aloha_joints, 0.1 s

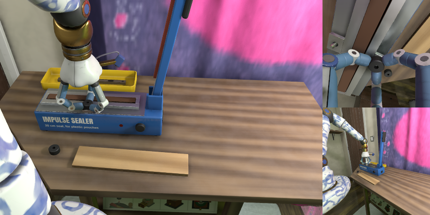R joints -53 22 -46 116 21 49 170, 444 97 81, 1 1 -100, -100 -9 -1, 20, tips 0 -18 132, 16 9 132, -14 9 130. Torso joints 447. Base. Camera -34 -162 527, 75 12 -65, 18 -98 3
[-0.919, 0.388, -0.799, 2.025, 0.371, 0.864, 2.961, 0.14, 0.000, -0.018, 0.132, 0.016, 0.009, 0.132, -0.014, 0.009, 0.130, 0.447, 0.000, 0.000, 0.000]

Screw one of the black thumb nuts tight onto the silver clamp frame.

[-0.940, 0.399, -0.827, 2.025, 0.392, 0.868, 2.917, 0.14, 0.000, -0.019, 0.131, 0.017, 0.009, 0.132, -0.015, 0.009, 0.130, 0.448, 0.000, 0.000, 0.000]
